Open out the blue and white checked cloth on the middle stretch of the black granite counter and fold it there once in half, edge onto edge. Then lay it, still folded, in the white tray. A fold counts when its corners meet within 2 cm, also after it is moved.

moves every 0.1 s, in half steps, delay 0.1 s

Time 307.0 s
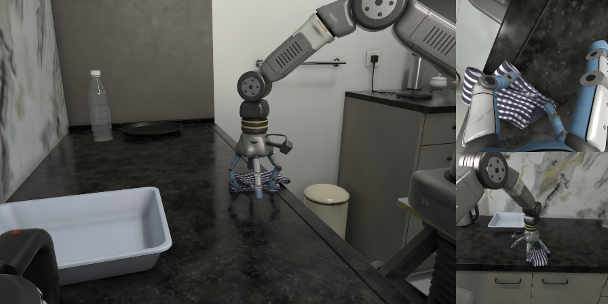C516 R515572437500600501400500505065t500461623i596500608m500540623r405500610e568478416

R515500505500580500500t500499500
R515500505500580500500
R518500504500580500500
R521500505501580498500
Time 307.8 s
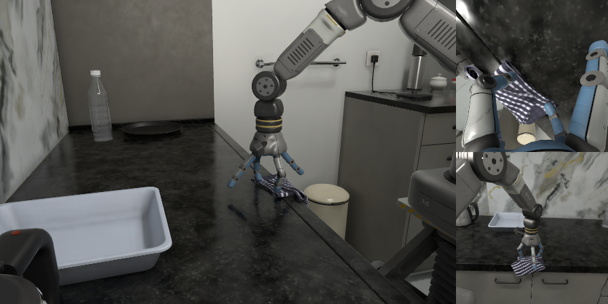C516 R524572439500600500464500593067t500460623i596500608m500540623r405500610e572474417

R541500510500514500500
R525498507
hold
R502500501
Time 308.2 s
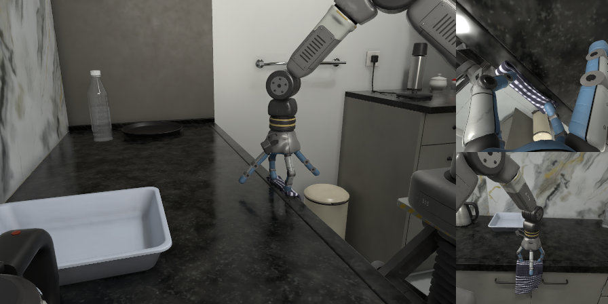C516 R531572441500600501475500597067t500460624i596500608m500540623r405500610e576470418

hold
hold
Rt500500499
Rt500501500
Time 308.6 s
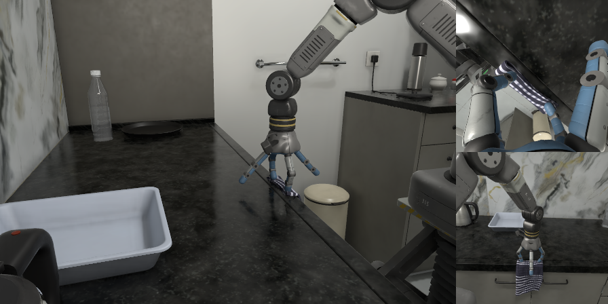C516 R531572441500600501475500597067t500460624i596500608m500540623r405500610e576470418

hold
Rm500500501
Rm500500501
Rm500499500
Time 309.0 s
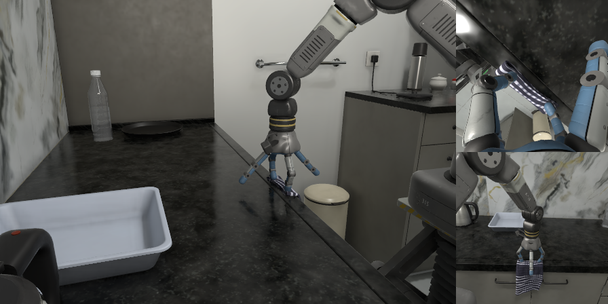C516 R531572441500600501475500597066t500460623i596500608m500540624r405500610e576470418

Rm500500499
hold
hold
Rt500500499
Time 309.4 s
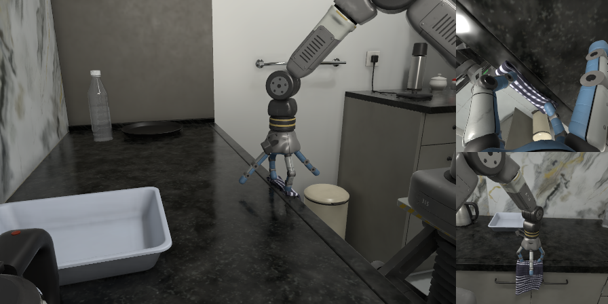C516 R531572441500600501475500597066t500460623i596500608m500540623r405500610e576470418

hold
hold
Rt500499500m500500501
hold
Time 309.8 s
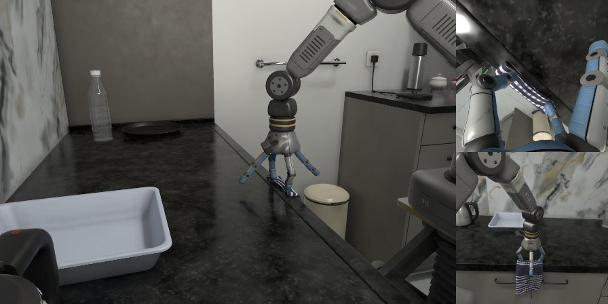C516 R531572441500600501475500597066t500460623i596500608m500540623r405500610e576470419

R502500501
R502502501
R492504497
R475504491t500500501
R462502487
R454504486
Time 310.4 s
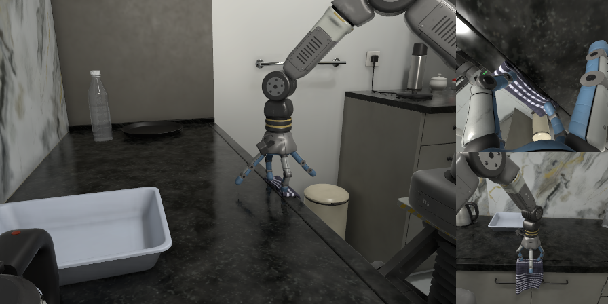C516 R527573440500600501475499597066t500460623i596500608m500539623r405500610e575471418

R450504485
R448504484
R449504482
R451504483
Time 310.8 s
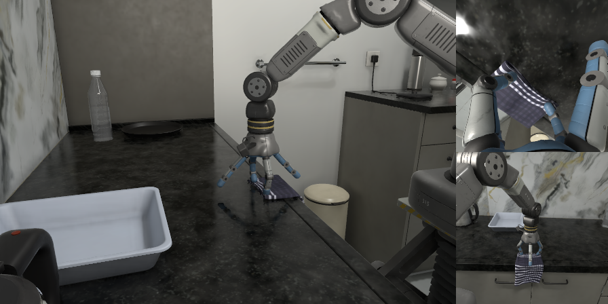C516 R517573437501600501475499597065t500460623i596500608m500539623r405500610e569476417

R449504482
R448504484
R448504484m500501500
R450504485
